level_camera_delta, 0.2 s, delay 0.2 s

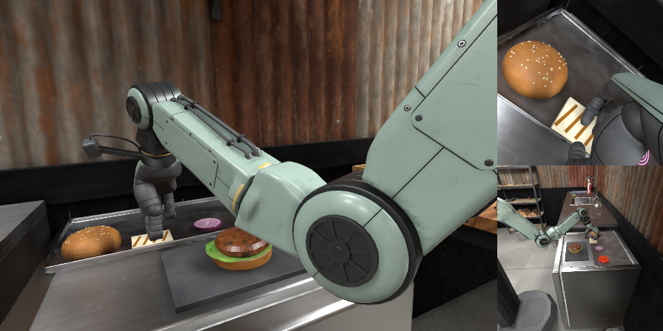R -192 220 504, 9 98 -17, -41 19 89, 16, tips 22 32 129, 23 82 131, 8 53 90, -13 48 79. Camera 240, -1 16 99, 100 4 0

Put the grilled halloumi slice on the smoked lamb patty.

R496488507503501501518t497486508i498513506m500500499r500500500
